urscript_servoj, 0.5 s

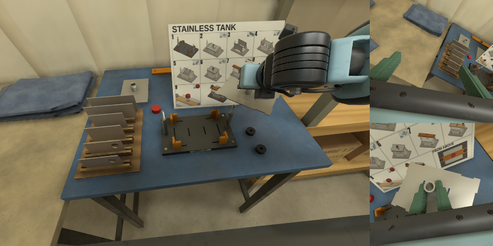R joints 133 50 -103 127 -125 82 91, 536 -225 187, 69 -12 -71, -17 -99 0, 18. L joints 124 105 -6 142 124 -112 -115, 177 396 407, 79 16 -59, 29 -95 13, 110. Torso joints 426. Base. Head -5 50. Camera 181 -7 464, 64 -6 -77, -9 -100 0
servoj([2.3199, 0.8706, -1.7977, 2.2183, -2.1819, 1.4393, 1.5858]) # right
rq_move(214) # right
servoj([2.1687, 1.8377, -0.1044, 2.4800, 2.1706, -1.9541, -2.0155]) # left
rq_move(0) # left
set_torso([0.426])
set_base([0.000, 0.000, 0.0000])
set_head([-0.0886, 0.8720])

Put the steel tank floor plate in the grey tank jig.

servoj([2.3451, 0.8198, -1.7506, 2.2187, -2.1059, 1.2278, 1.3388]) # right
rq_move(255) # right
servoj([2.1628, 1.8371, -0.0952, 2.4765, 2.1722, -1.9557, -2.0156]) # left
set_base([0.000, 0.000, -0.0001])
